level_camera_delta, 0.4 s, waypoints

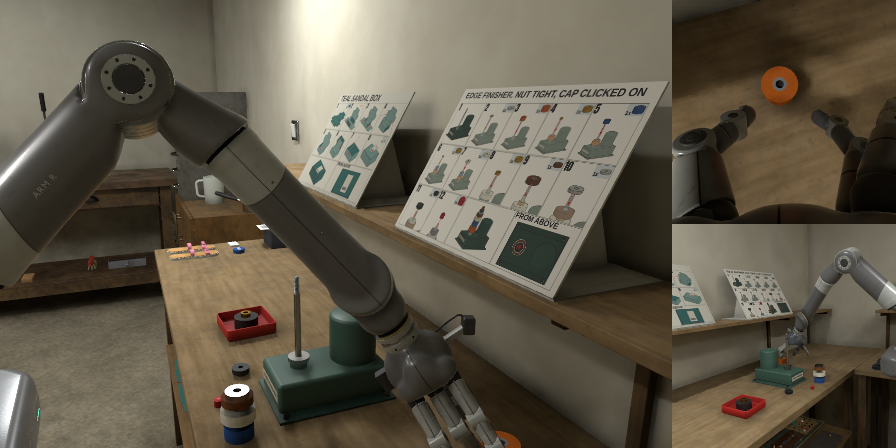R 195 479 698, 57 82 0, 1 0 -100, 71, tips 0 -49 176, 30 122 159, 0 46 178, -30 124 157. Camera 543, 0 23 97, 100 0 0

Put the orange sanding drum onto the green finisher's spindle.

R528517507500500500501t500499500i500504496m500501500r500500500
